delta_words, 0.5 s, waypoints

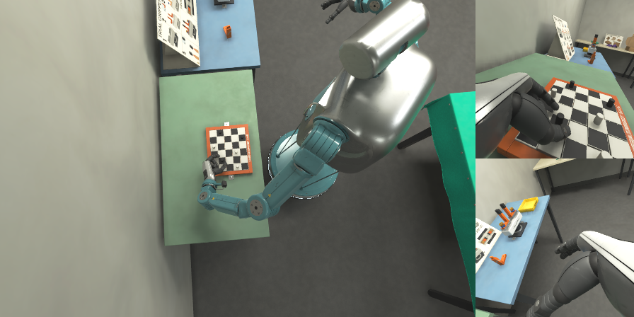R 368 1153 902, -77 59 -22, 1 35 94, 96, tips 15 -12 123, 21 106 124, 4 106 125. L -93 1363 299, 56 62 55, 68 4 -73, 19, tips 15 -22 124, 15 -70 126, 6 -43 71. Base. Camera 1399, -1 98 22, 100 1 0

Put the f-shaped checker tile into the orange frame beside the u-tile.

L right 6 up 22 near 24 open 1t500501500i500498500m500500503 B500500500
